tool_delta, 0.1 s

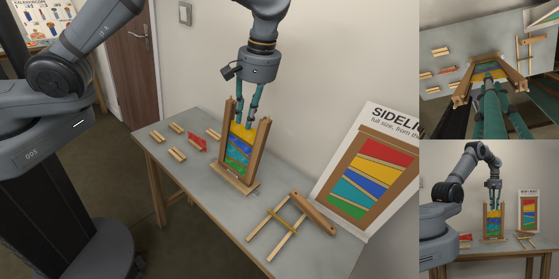R 129 345 514, 1 100 1, 96 0 -29, 26. Base. Camera 591, 4 63 77, 100 -7 0

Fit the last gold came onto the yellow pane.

R480495496499501500500 B500500500
